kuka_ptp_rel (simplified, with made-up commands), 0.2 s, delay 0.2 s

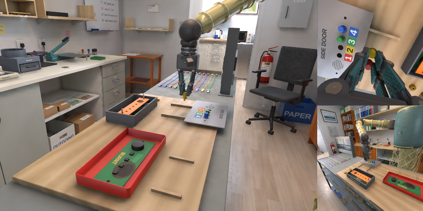R joints 101 34 60 109 92 65 -37, 678 -83 122, -1 0 -100, 95 32 -1, 15. Torso joints 743. Camera 235 671 367, 57 -74 -34, -78 -62 3

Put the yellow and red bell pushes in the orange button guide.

PTP_REL {A1 -1.28, A2 -4.03, A3 1.36, A4 -6.49, A5 1.99, A6 0.81, A7 -2.55}
GRIP(12.6)
